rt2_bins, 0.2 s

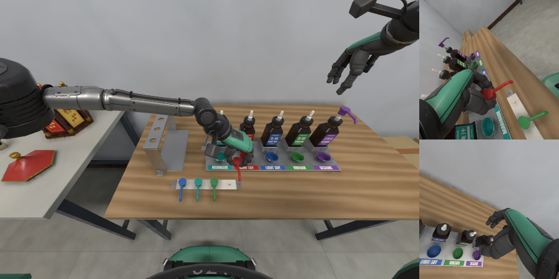R 516 -368 335, 1 0 -100, 96 -29 1, 52, tips 15 13 124, 23 80 126, 6 80 125, -10 40 66, -21 39 60. L 387 -90 125, 0 0 -100, 0 100 0, 16, tips 15 -31 124, 24 -61 125, 6 -62 125, -10 -42 56, -22 -42 51. Base. Head 0 41. Camera 123 3 520, 68 0 -73, 0 -100 0

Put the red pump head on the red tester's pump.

0 128 128 128 128 128 128 116 128 128 128 128 128 128 128 128 128 128 128 128 128 128 128 128 128 128 128 128 128 252 128 128 128 128 128 128 128 128 128 128 128 128 128 128 128 150 112 128 128 128
